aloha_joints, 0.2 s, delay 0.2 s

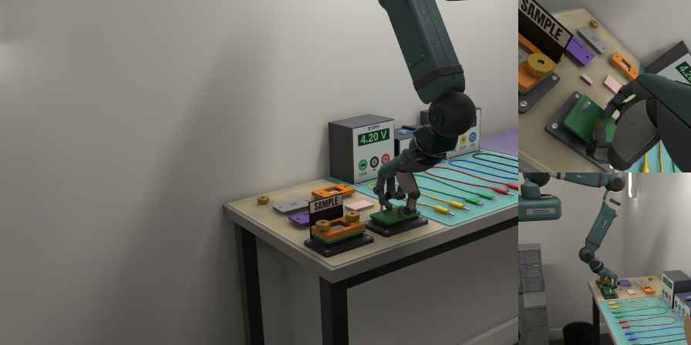R joints 4 90 118 -65 3, 380 -7 24, 1 3 -100, 99 -11 0, 9, tips 18 30 106, 18 64 108, 6 44 68. Torso joints 900. Camera -325 759 430, 80 -52 -29, -56 -82 -8
[0.074, 1.579, 2.054, -1.141, 0.045, 0.10, 0.018, 0.030, 0.106, 0.018, 0.064, 0.108, 0.006, 0.044, 0.068, 0.900]

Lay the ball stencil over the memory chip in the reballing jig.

[0.073, 1.510, 2.130, -1.147, 0.045, 0.10, 0.017, 0.030, 0.106, 0.017, 0.064, 0.108, 0.006, 0.044, 0.073, 0.900]
